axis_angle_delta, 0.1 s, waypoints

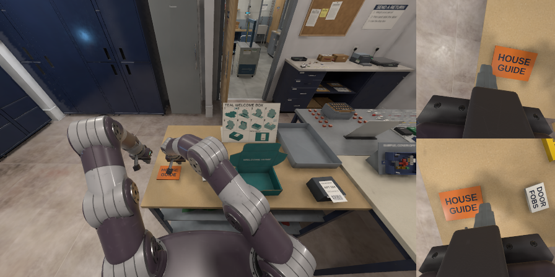R 505 170 996, 35 1 -94, 1 -100 0, 0. L 508 352 995, 27 0 -96, -1 -100 0, 0. Base. Camera 25 3 1643, 72 1 -69, 1 -100 0

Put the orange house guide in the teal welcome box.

right position: -0.2 -0.3 -4.7
left position: -0.3 -0.5 -4.6; rotation: 0.89 0.43 0.15 0.5; gripper: 0.0
base: 0.1 0.1 0.0
